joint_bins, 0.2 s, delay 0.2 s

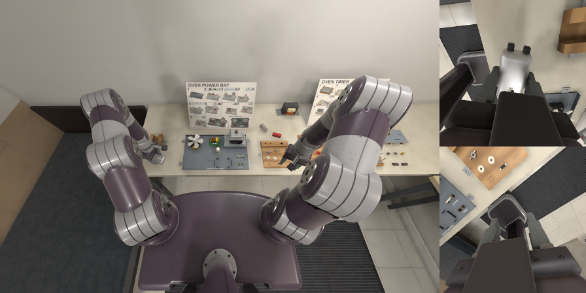R joints 29 11 47 108 0 14 -1, 313 -326 207, 1 0 -100, -47 -88 0, 52. L joints 25 58 16 96 -2 10 50, 407 353 88, 0 1 -100, 96 -28 0, 49. Torso joints 907. Base. Camera 9 -1 910, 50 0 -87, -1 -100 0

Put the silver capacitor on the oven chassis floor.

128 128 128 128 128 128 128 140 111 124 132 135 139 122 82 107 128 128 128 128
